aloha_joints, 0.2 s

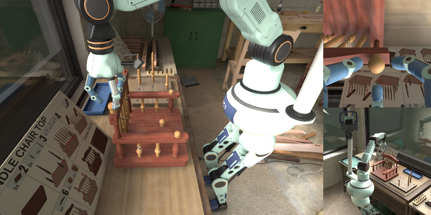R joints -24 41 59 -3 75 -35, 572 254 319, 0 0 -100, 50 87 0, 48, tips 0 -32 146, 28 16 147, -28 17 146. Torso joints 301. Base. Camera 439 707 633, -3 -79 -61, -100 3 1
[-0.422, 0.707, 1.024, -0.047, 1.310, -0.613, 0.34, 0.000, -0.032, 0.146, 0.028, 0.016, 0.147, -0.028, 0.017, 0.146, 0.301, 0.000, 0.000, 0.000]

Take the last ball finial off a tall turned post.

[-0.420, 0.719, 1.060, -0.047, 1.263, -0.614, 0.29, 0.000, -0.028, 0.146, 0.024, 0.014, 0.147, -0.024, 0.014, 0.146, 0.301, 0.000, 0.000, 0.000]
